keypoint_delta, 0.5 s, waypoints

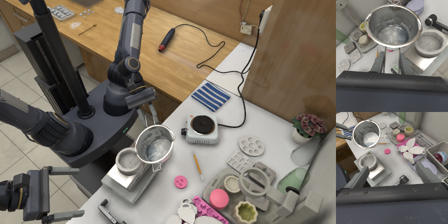R -250 634 223, 78 57 27, 33 0 -95, 110. L -66 723 519, 36 61 -71, -92 36 -16, 34. Camera 965, 0 79 62, 100 0 0

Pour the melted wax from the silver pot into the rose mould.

R500500500 L470505495563474509496489497
